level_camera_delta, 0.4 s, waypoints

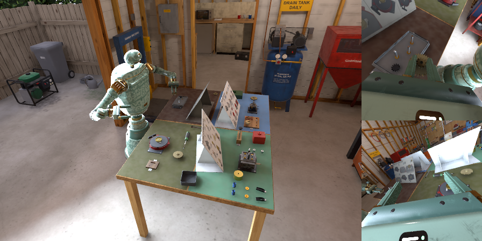R -446 865 1434, 98 7 18, 16 18 -97, 110. L -123 1050 2111, 6 56 -82, -100 -1 -8, 26. Base. Camera 1150, -3 56 83, 100 5 0

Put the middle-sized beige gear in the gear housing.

R500500500 L578503474500499500487 B500500500
